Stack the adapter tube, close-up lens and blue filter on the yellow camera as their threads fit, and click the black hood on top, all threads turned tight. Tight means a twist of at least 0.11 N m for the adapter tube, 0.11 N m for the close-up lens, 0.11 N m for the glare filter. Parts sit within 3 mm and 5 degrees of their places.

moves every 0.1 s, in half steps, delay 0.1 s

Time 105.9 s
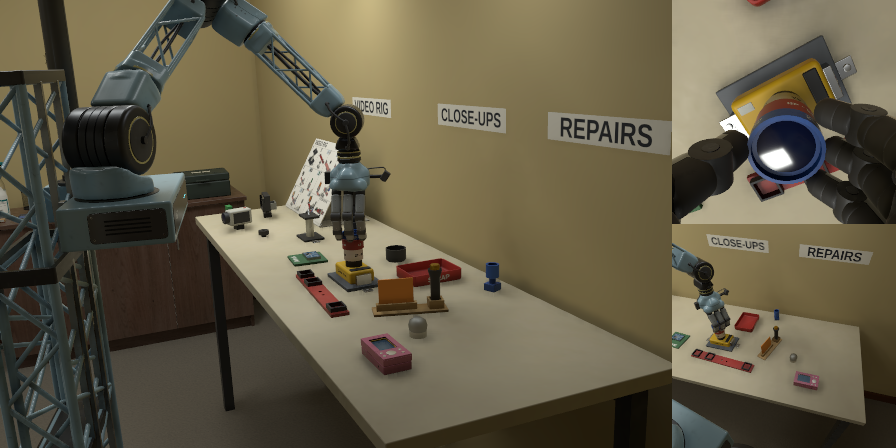C514 R504605673500600500482500402052t500463676i530530677m500538679r470530677e420457673

R500500500500502500500t500502500i500499500m500497500
Rt500499500i500501500m500501500
R500500498500502500500r500501500
R500500498500504500500t500499500i500502500m500501500r500502500
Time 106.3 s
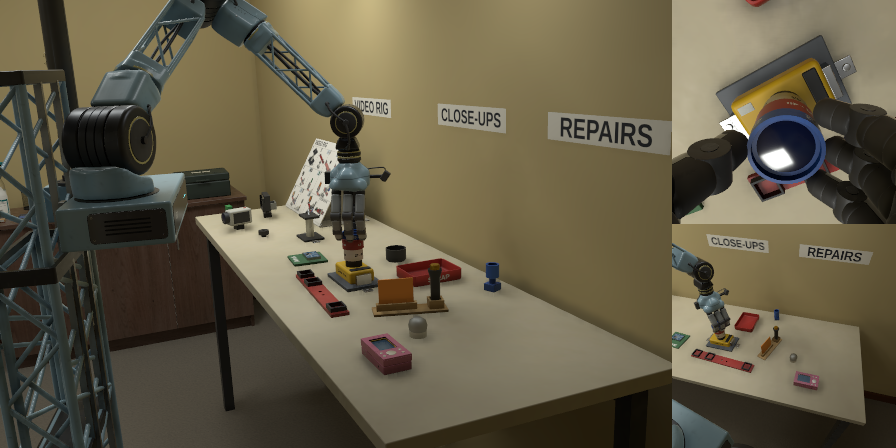C514 R504605673500600500481500402055t500461676i530530677m500540679r470530677e419458673

R500500500500500500500t500499500i500502500m500501500
R500500500500482500500t500497500i500504500m500503500r500504500
R500500500500458500500t500493500i500510501m500506500r500509501
R498500498502432500500t500492500i500511501r500511501
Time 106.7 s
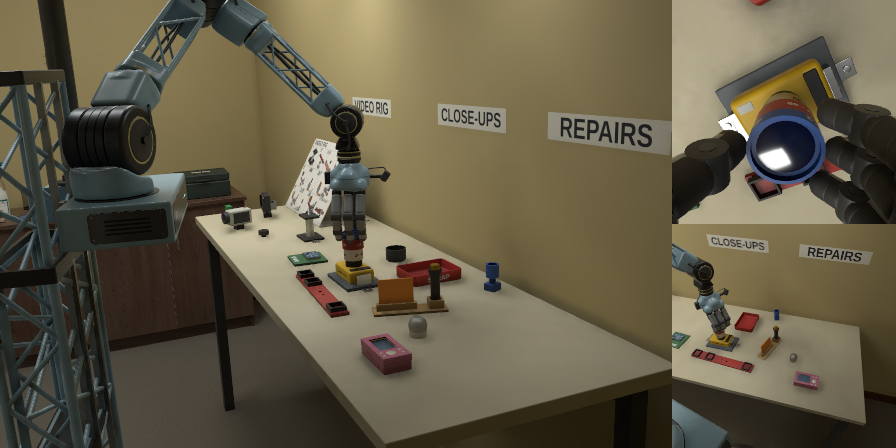C514 R504606673500600500493500400060t500459676i530534677m500542679r470534677e421456672

R500498498502412500500t500495500
R500498498500400500500t500498500i500505500m500500499e529472463
R500498500500396500500m500498499
R498500500500394500500
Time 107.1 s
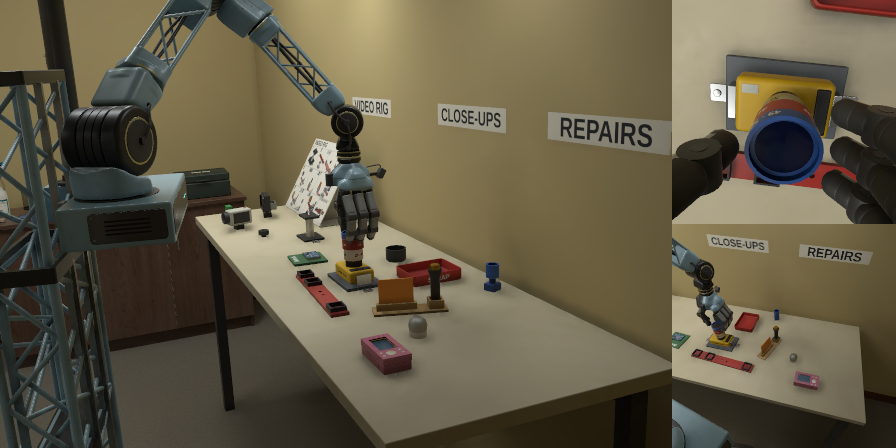C514 R504605673500600500547500412067t500454676i530542678m500545678r470542678e425452666

R500498498500394500500m500499500r500501500
R498500498500394502500e533478459
R498500500500396502500
R500500500502396500500
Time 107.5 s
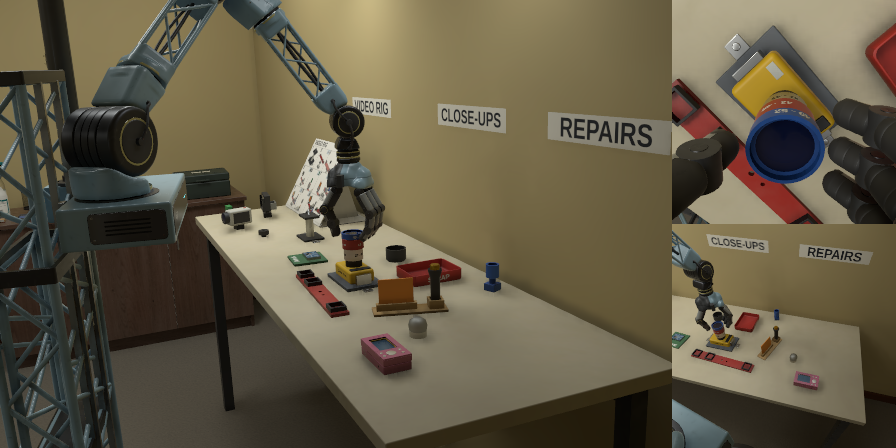C514 R504606673500600499597500476066t500454676i530543678m500543678r470543678e434446656

R502498498502396500500
R500498496500394502500e535484459
R500500498500394502500
R500500500500396500500
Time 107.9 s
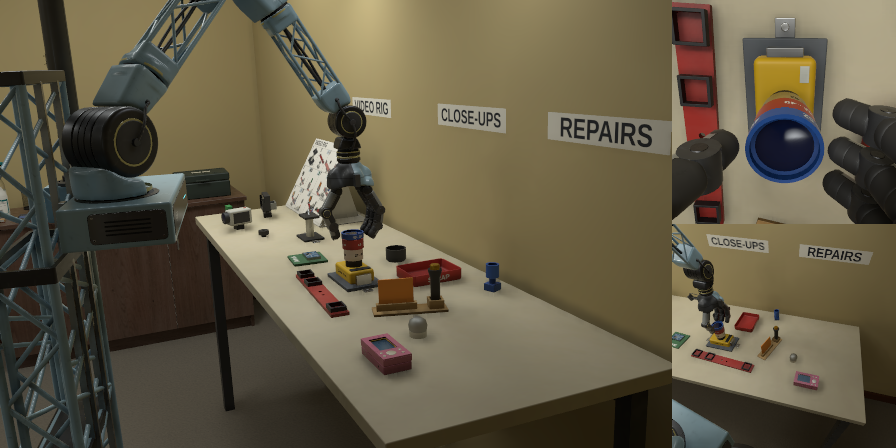C514 R504605673500600499588500548066t500454676i530543678m500543678r470543678e441443648

R500500498502396500500
R500498498502396502500e531492461
R500500498500396502500
R500500500500394500500
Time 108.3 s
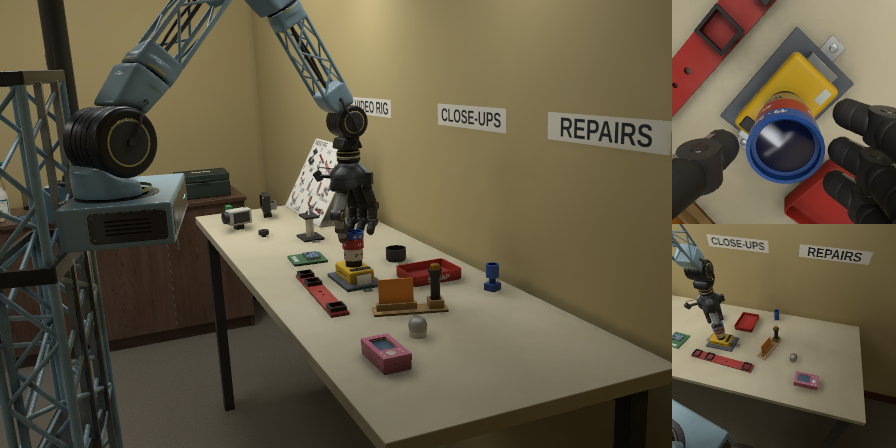C514 R504605673500600500534500594066t500454676i530543678m500543678r470543678e447441640

R500500500500394500500
R502500498502396500500
R502500500500396500500
R500500500500396500500
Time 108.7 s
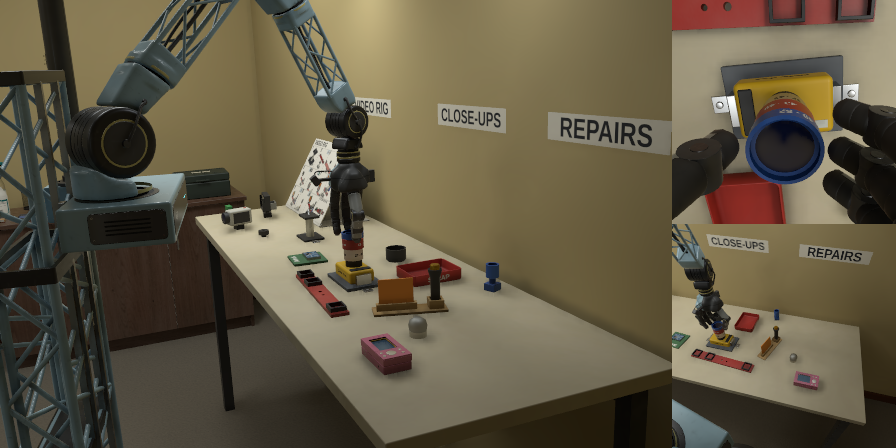C514 R504605673500600500462500592066t500454676i530543678m500543678r470543678e454440631

R500500500500396502500
R500500500500396502500
R502500500502396502500e531504461
R500498500502412500500
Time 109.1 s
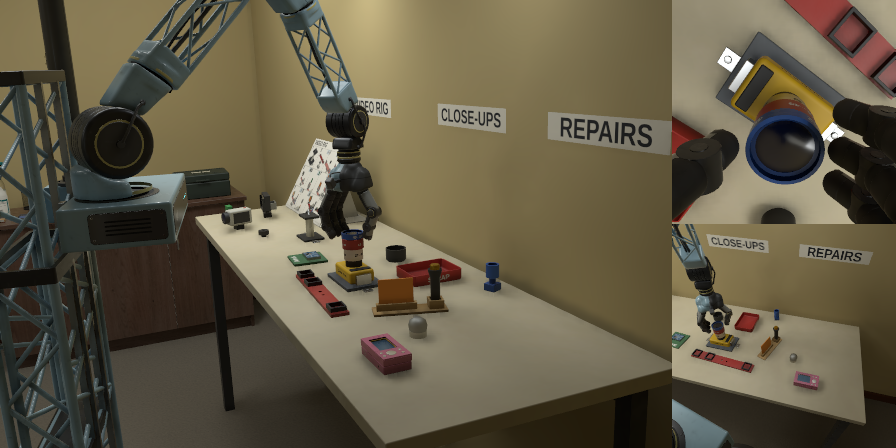C514 R504605673500600500410500543066t500454676i530543678m500543678r470543678e461441623

R500500500502436500500
R500500500500464500500
hold
hold
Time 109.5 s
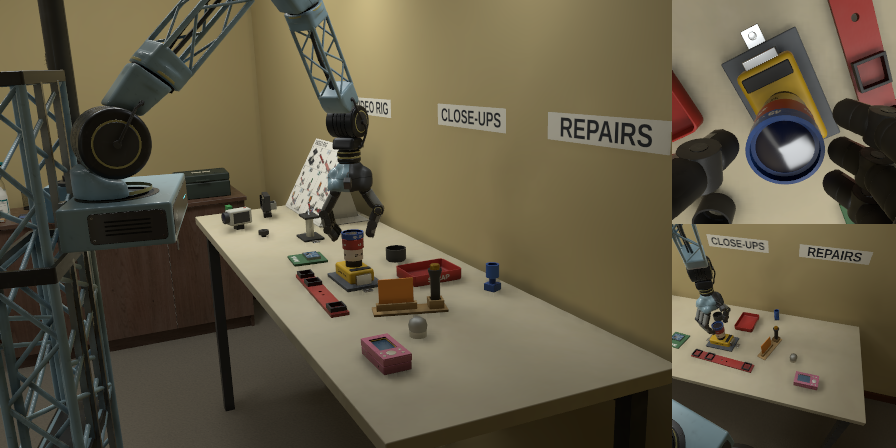C514 R505605673500600500401500513066t500454676i530543678m500543678r470543678e464442620

hold
hold
R500500500500502500500t500503500i500497500m500497500r500497500
Rt500507500i500494500m500493500r500493500
R500500500500504500500t500510500i500490500m500490500r500490500
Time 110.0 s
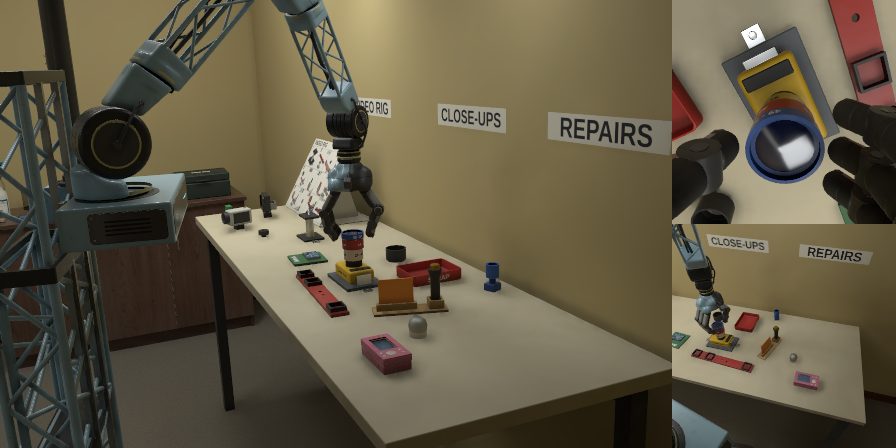C514 R504605673500600500401500514065t500455676i530543678m500543678r470543678e464442620

R500500498500508500500t500507500i500494500m500494500r500494500
R500498500500522500500t500502500i500499500m500499500r500499500
R500498500500542500500t500504499i500500499m500497499r500500499
R500500500500570500500t500508498i500499499m500495499r500499499
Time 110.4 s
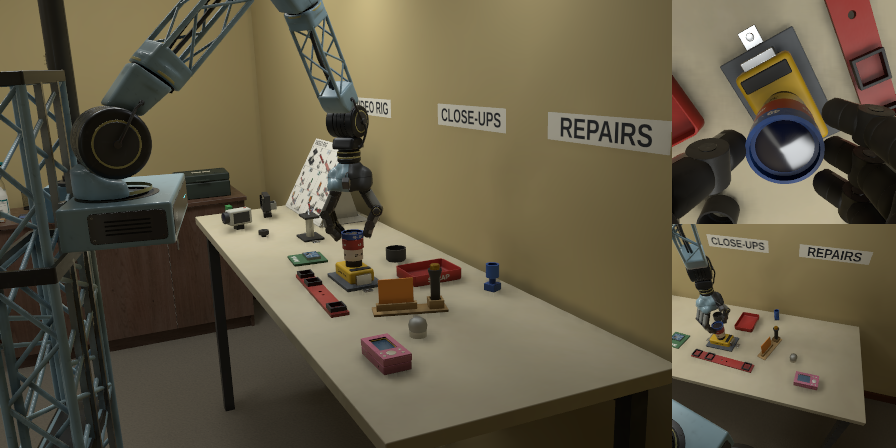C514 R504605673500600500403500524054t500461676i530536678m500538678r470536678e462441622

R498500498500592500500
R498500498500602500500t500510498i500496500m500492499r500496500
R498500500498604500500
R498500500498604500500
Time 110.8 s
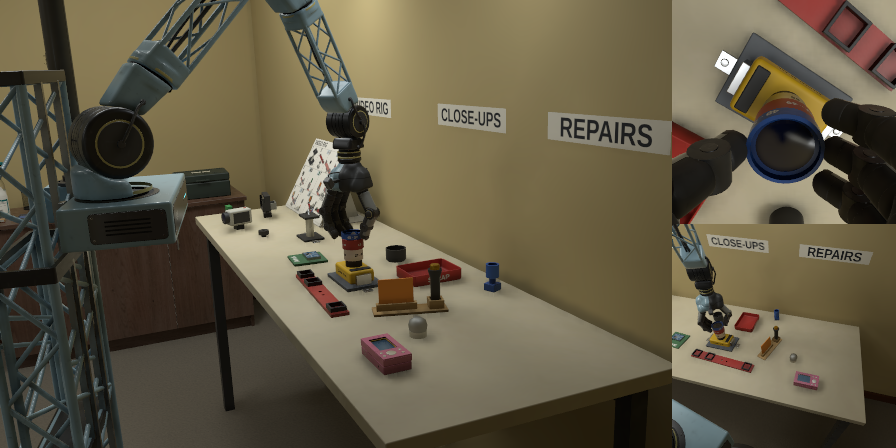C514 R505605673500600500436500577052t500463676i530534677m500538678r470533677e457441628

R498500500498604500500i500497500m500490499r500497500
R498500500500604498500e461500547
R498500500500604498500t500510498m500490498
R498500502498604500500i500499500r500499500
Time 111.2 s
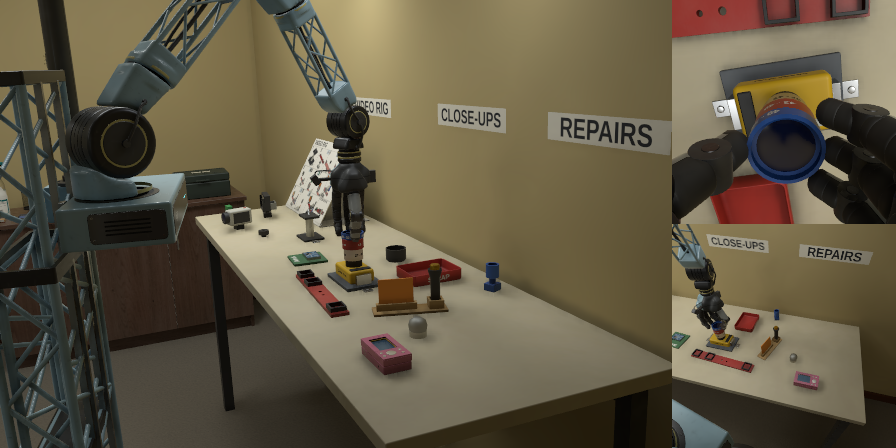C514 R504605672500600500494500600052t500463676i530531677m500538679r470530677e452440634

R498500502498604500500
R498500502498604500500
R498500502498604500500
R500500502500604500500e463512545
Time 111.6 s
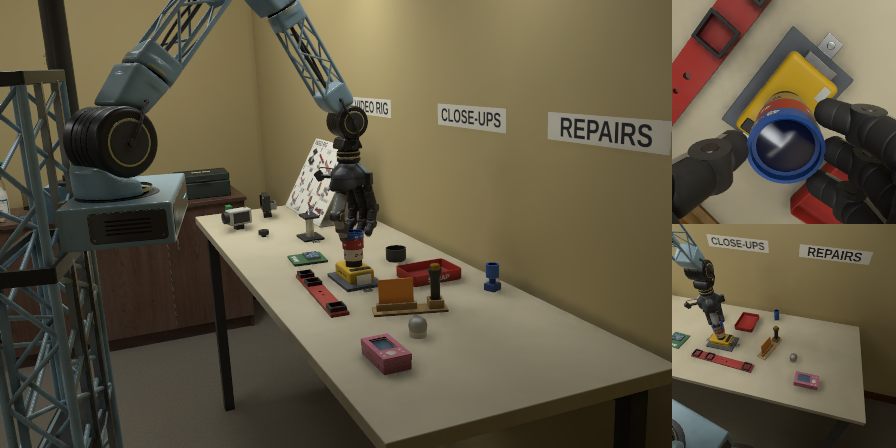C514 R504605673500600500569500572052t500463676i530530677m500538678r470530677e444442645

R500500502500604500500
R500500502498602500500
R502500502498602500500
R502500500498604500500
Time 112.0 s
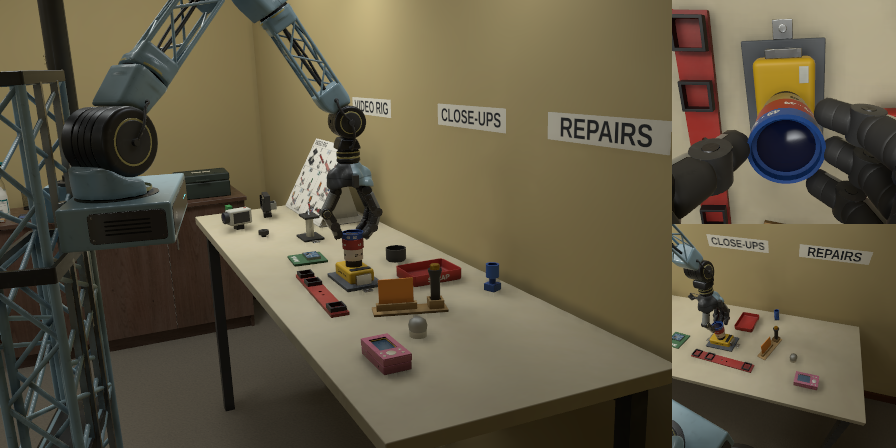C514 R504605673500600500599500517052t500463676i530530677m500538678r470529677e438444651

R500500500500604500500e461520545
R502500500500604500500
R502500500500604500500
R502500500498604500500
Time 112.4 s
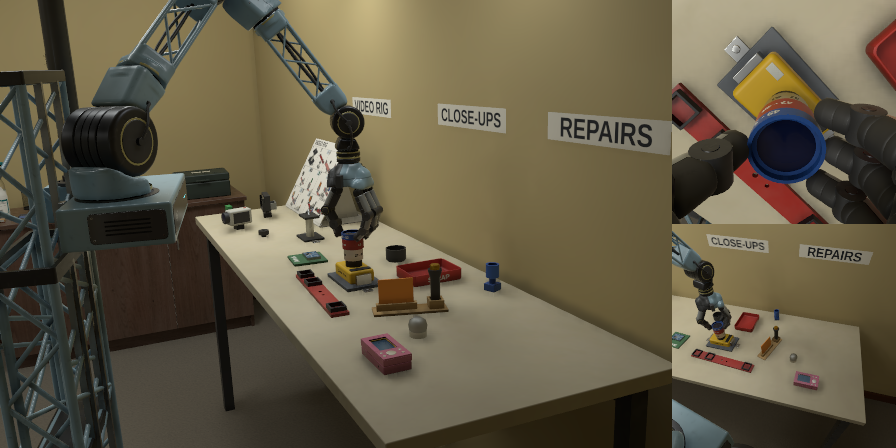C514 R504605673500600500580500440052t500463676i530530677m500538678r470529677e429449662

R502500500498604500500
R502500500498604500500e463532545
R502500498500600500500
R502500498500584500500
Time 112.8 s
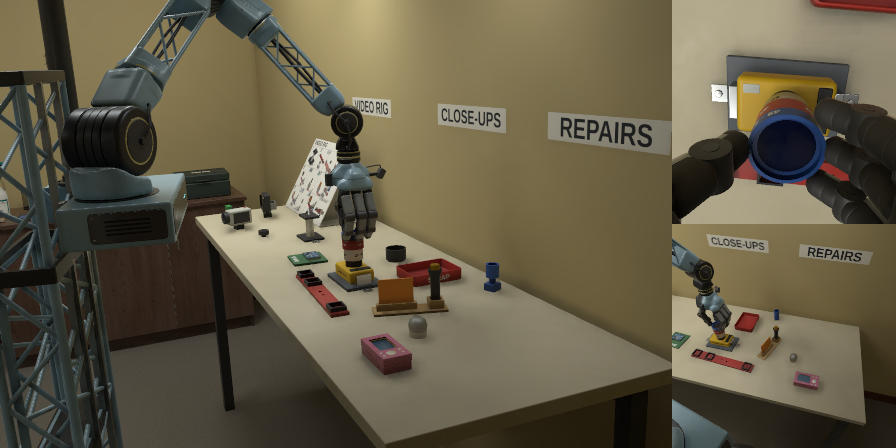C514 R504605673500600500528500404052t500463676i530530677m500539678r470529677e424453668

R502500498500562500500
R500500498500534500500
hold
hold
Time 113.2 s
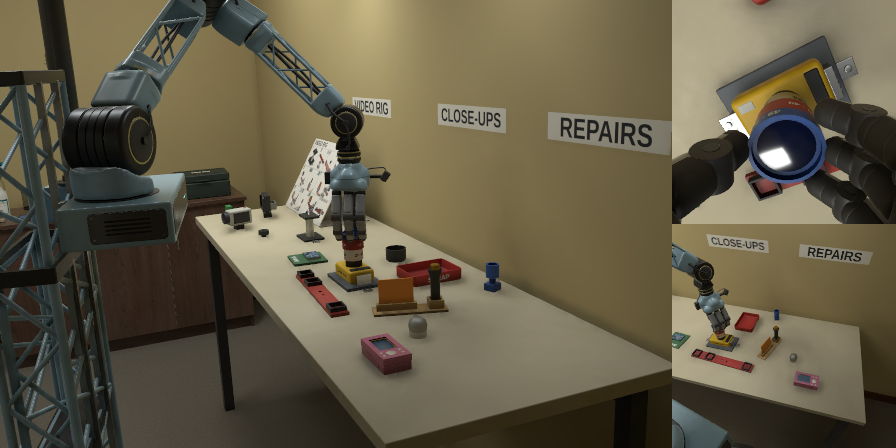C514 R504605673500600500482500402052t500463676i530530677m500539678r470529677e420457673

hold
R500500498500500500500t500505499m500494499
R500500498500502500500t500499500m500499500
Ri500501500m500501500r500501500
R500500498500504500500
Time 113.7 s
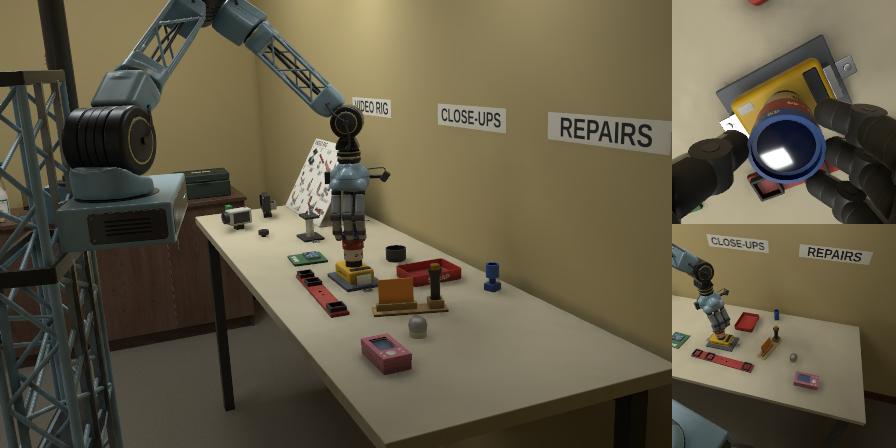C514 R504606673500600500481500402054t500462676i530530677m500539678r470529677e420457673

Rt500499500i500502500m500501500r500502500
R500500500500500500500i500502500m500502500r500502500
R500500500500482500500t500495500i500506500m500505500r500506500e500498498
R500500500500458500500t500492500i500511501m500507500r500512501
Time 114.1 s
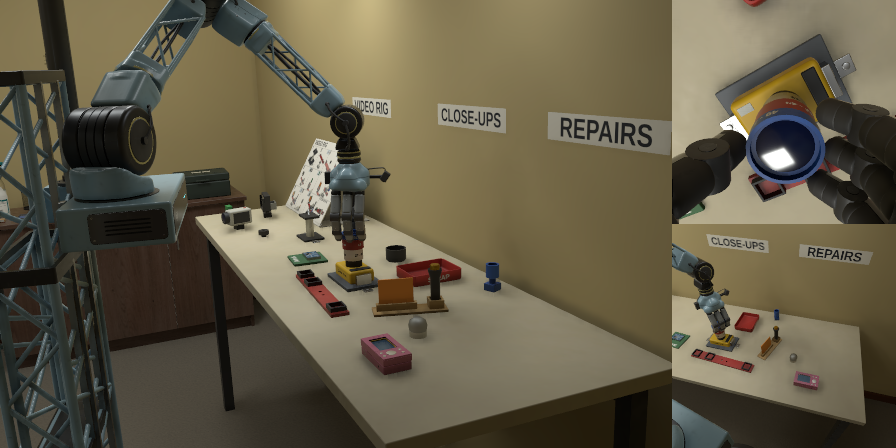C514 R504606673500600500481500402056t500461676i530532677m500541678r470531677e420457673

R500500500500430500500m500505500
R500498498500412500500t500496500i500508501m500502500
R498498498502400500500t500499500m500499500e531470463
R498498498502396500500i500502500m500498500
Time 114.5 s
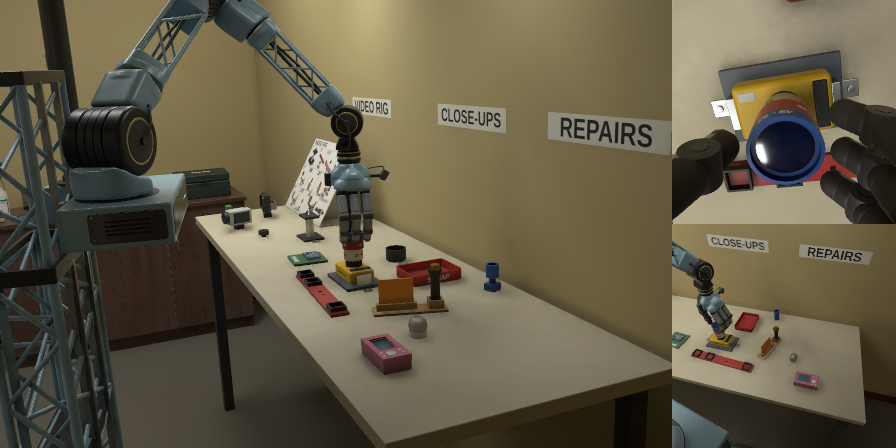C514 R504606673500600500531500405068t500454676i530542678m500546678r470542678e425452667

R498500500500394500500r500501500
R500500500500394500500
R500500500500396500500
R500498498500396502500
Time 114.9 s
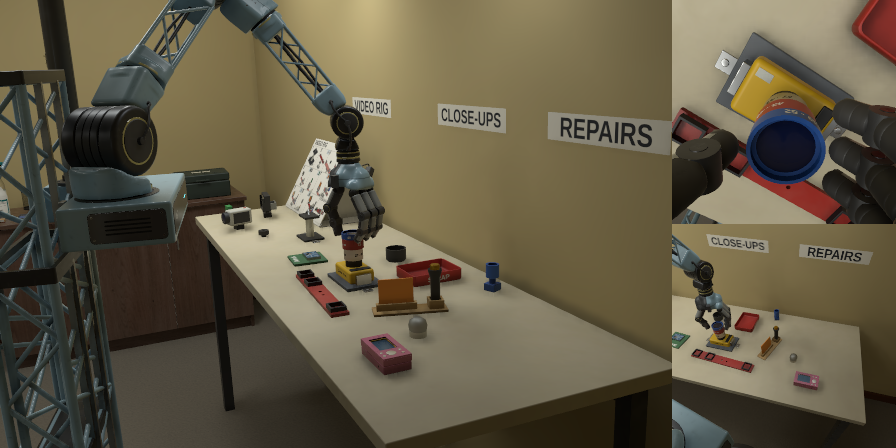C514 R504606673500600500587500450067t500454676i530543678m500544678r470543678e432447659

R498500498500396502500e535482459
R500498498502394502500
R500500498502394500500
R502498498502396500500
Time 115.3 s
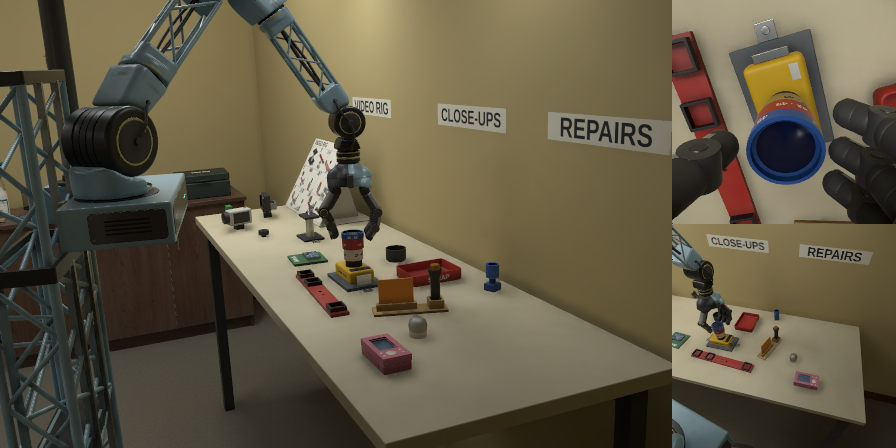C514 R504606673500600500599500512067t500454676i530543678m500544678r470543678e437444652

R498500498500396500500e531490463
R500500500500396500500
R500500500500394500500
R502498498500394502500
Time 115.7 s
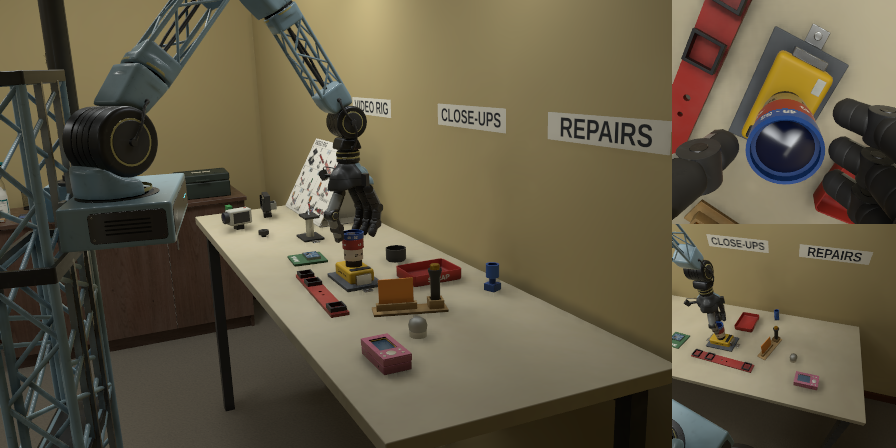C514 R504606673500600500558500581067t500454676i530543678m500544678r470543678e446441642

R502500498500396502500
R500500500500396502500e531498461
R500500500502396500500
R500500500502396500500
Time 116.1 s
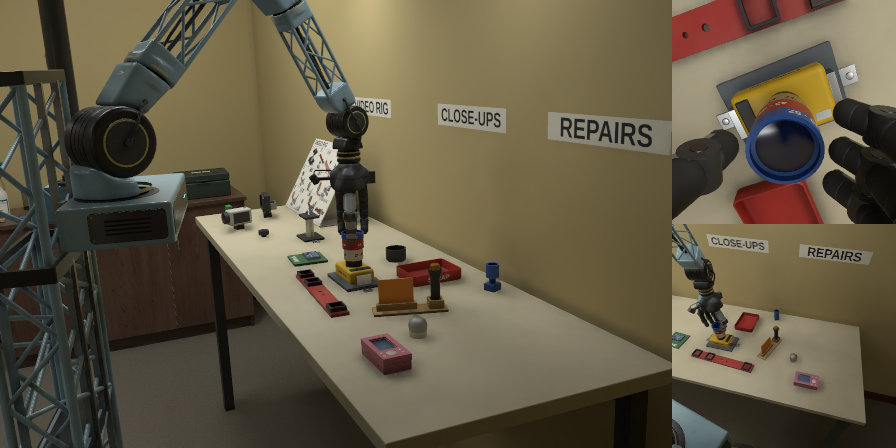C514 R504606673500600499488501599067t500454676i530543678m500544678r470543678e453441634

R500500498502396500500
R500500498500394500500e533502463
R500500500500394500500
R500500502500398502500
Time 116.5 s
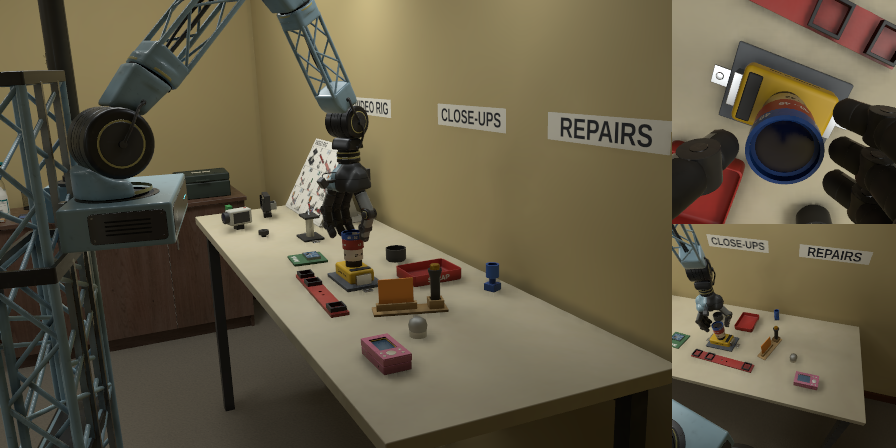C514 R504605673501600500424500566067t500454676i530543678m500544678r470543678e459441626

R502500500500414502500
R502498500500436500500
R500498500502464500500
R498500500
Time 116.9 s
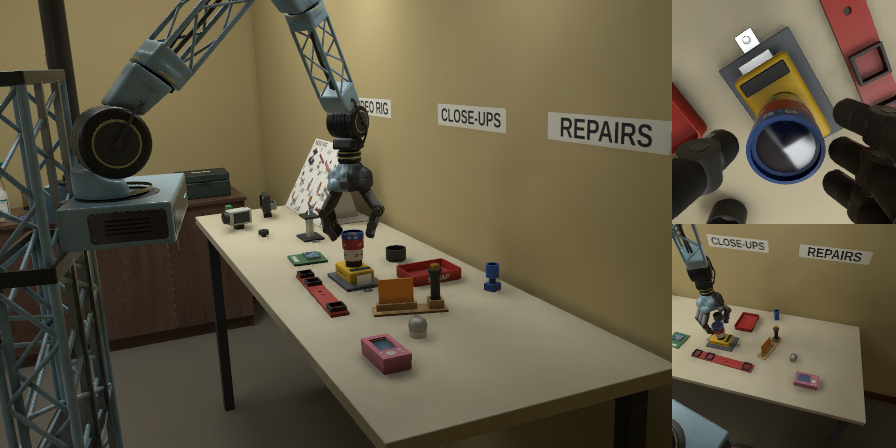C514 R505605673500600500401500516067t500454676i530543678m500544678r470543678e464442620

hold
hold
hold
Rt500503500i500497500m500497500r500497500
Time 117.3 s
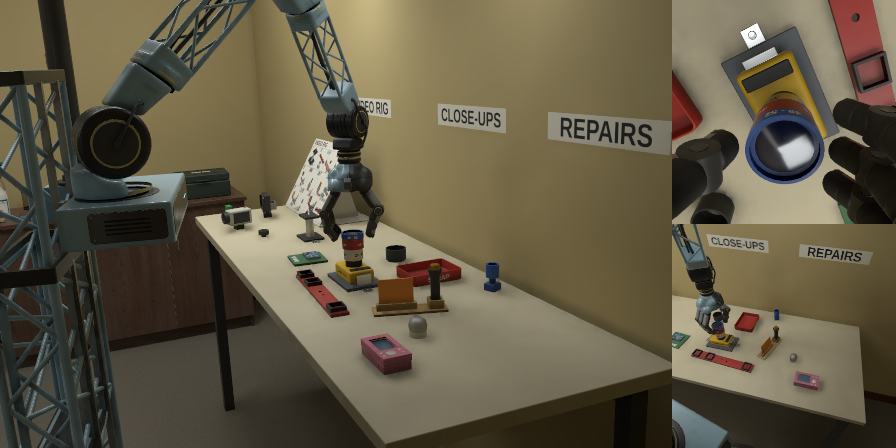C514 R504606673500600500401500514067t500454676i530543678m500544678r470543678e465442619

R500500500500502500500t500507500i500493500m500493500r500493500
R500500500500504500500t500510500i500490500m500490500r500490500
R500500500500508500500t500512500i500488500m500488500r500488500
R500498500500522500500t500508500i500494500m500493500r500494500
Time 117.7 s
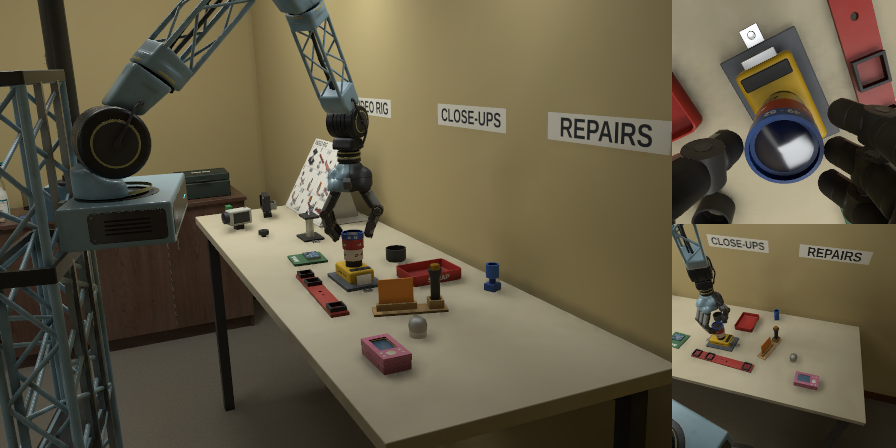C514 R504606673500600500401500516054t500460676i530536678m500538678r470536678e465442620

R500498500500542500500t500505499i500500499m500497499r500500499e478496522
R500500500498570500500t500510497i500499499m500493498r500499499
R498500500498592500500t500515495i500496498m500490497r500496498
R498500500498602500500
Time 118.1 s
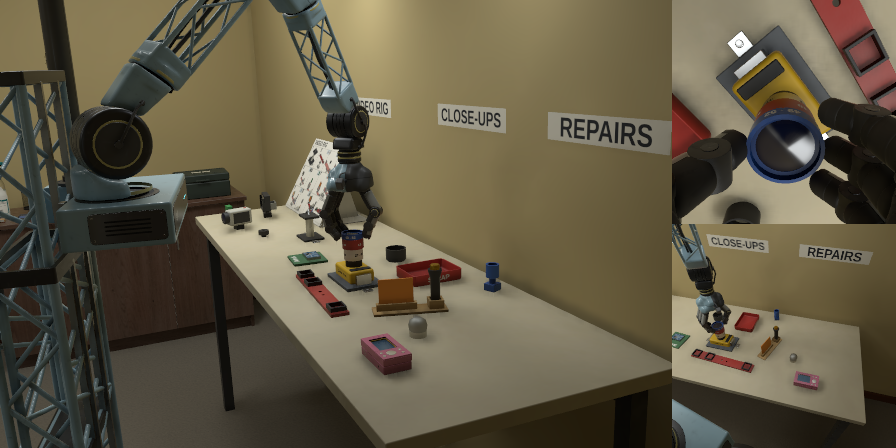C514 R505606673500600500409500542053t500462676i530533678m500538679r470532678e461441623

R498500500500604498500t500517496i500493499m500486497r500493499
R496500500500604498500m500485497
R496498502500604498500m500484497
R498498502498604500500t500516496
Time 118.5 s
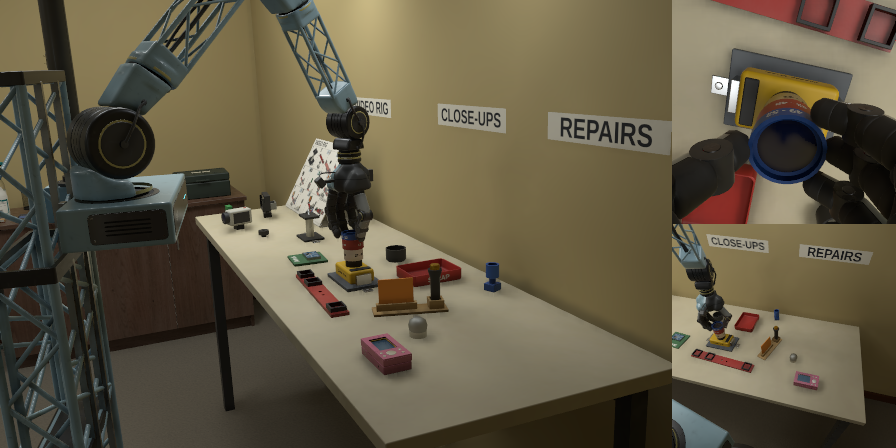C514 R504606672500600500468500595051t500464675i530526676m500539678r470526676e454440632

R498500502498604500500m500484497e463502549
R498500502498604500500
R498498502500604500500
R500500502500604500500
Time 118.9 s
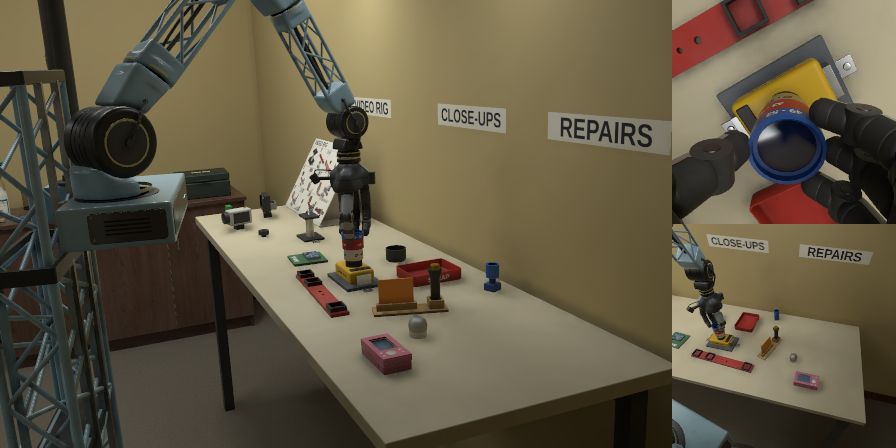C514 R504606672500600500530500595051t500464676i530526677m500539678r470525676e448441639

R500500502498606500500e459512549
R500500504498606500500
R500500504498604500500
R502498502498604500500
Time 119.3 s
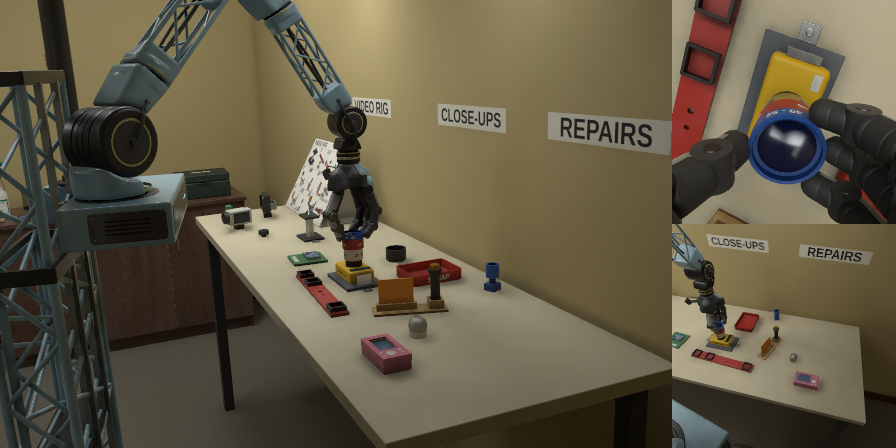C514 R504606673500600500590500543051t500464676i530526677m500539678r470525676e440443649

R502500502498604500500
R502500502498604500500e461520547
R502498500500604500500
R502500500500604500500
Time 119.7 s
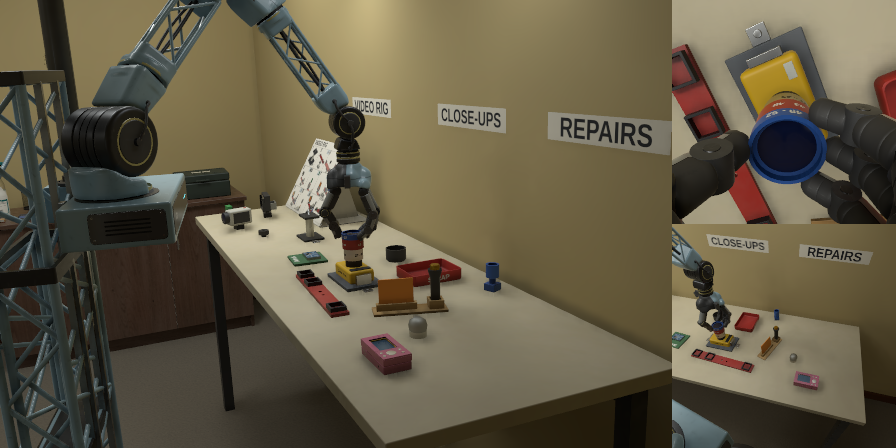C514 R504606673500600500596500473051t500464676i530526677m500539678r470525677e432447658

R502500500500604500500e463526545
R502500500498604500500
R502500498498604500500
R502500498500604500500
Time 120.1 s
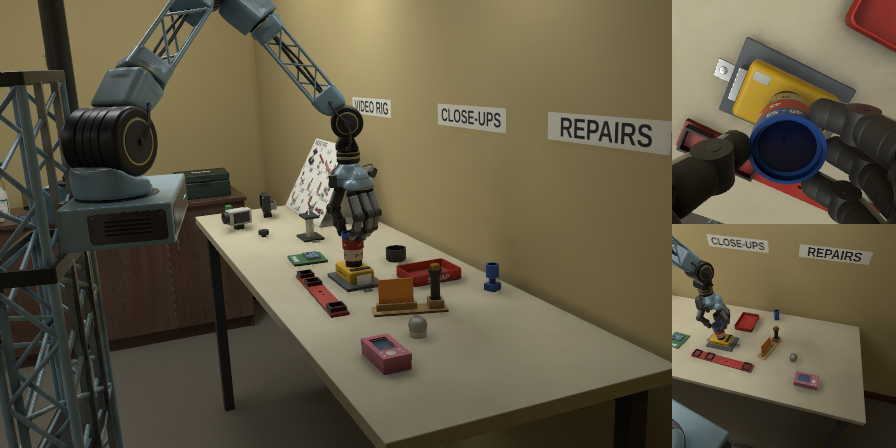C514 R504606673500600500554500416051t500464676i530526677m500539678r470525677e425452667

R502498498500602500500
R502500498500592500500e471530537
R502500498500578500500
R500500496500554500500
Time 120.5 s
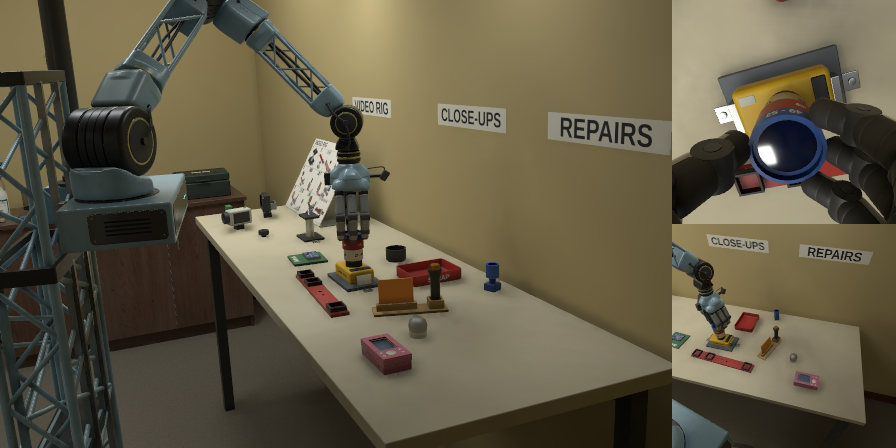C514 R504606673500600500496500400051t500464676i530526677m500539678r470525677e421456672

R500500496500534500500
R500500496500516500500
hold
R498500496500502500500
